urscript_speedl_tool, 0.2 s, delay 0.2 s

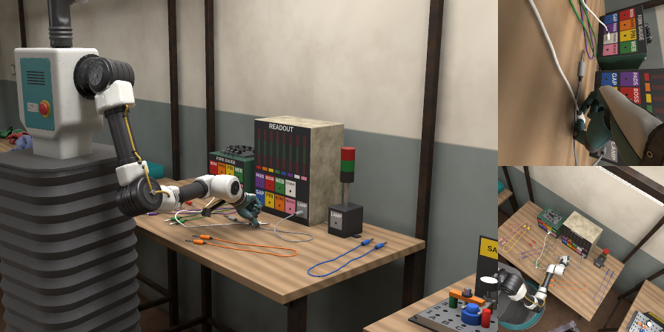R 32 583 1793, 64 77 7, -10 0 99, 3, tips 17 32 107, 19 57 108, 7 44 74, -10 40 66, -21 39 59. Base. Camera 1435, 0 21 98, 100 0 0

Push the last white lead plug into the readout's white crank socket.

speedl(in_tool([0.000, 0.000, 0.000, 0.00, 0.00, 0.00]), a=5)
rq_move(255)
set_thumb([0.000, 0.000, 0.000])
set_index([0.000, 0.000, 0.000])
set_middle([0.000, 0.001, -0.014])
set_ring([0.000, 0.000, -0.013])
set_little([0.000, 0.005, -0.009])
set_base([0.000, 0.000, 0.00])
